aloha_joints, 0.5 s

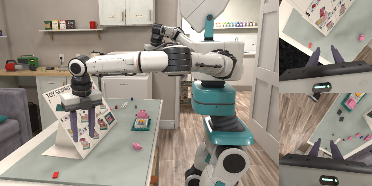R joints 127 50 -99 123 -72 104 -49, 366 -249 1098, 14 -24 -96, 88 48 1, 41. L joints 105 56 -112 65 -73 80 -42, 555 445 960, 9 -11 -99, -74 -67 1, 49. Torso joints 366. Base. Camera 243 1165 1303, 14 -96 -24, -99 -14 -2
[1.840, 0.979, -1.947, 1.127, -1.268, 1.403, -0.731, 0.38, 2.224, 0.878, -1.736, 2.154, -1.252, 1.814, -0.848, 0.32, 0.366, 0.000, 0.000, 0.000]

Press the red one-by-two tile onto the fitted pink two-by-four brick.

[1.631, 0.844, -1.934, 0.772, -1.219, 1.104, -0.313, 0.38, 2.317, 1.106, -1.688, 2.115, -1.210, 1.930, -1.283, 0.32, 0.366, 0.000, 0.000, 0.000]
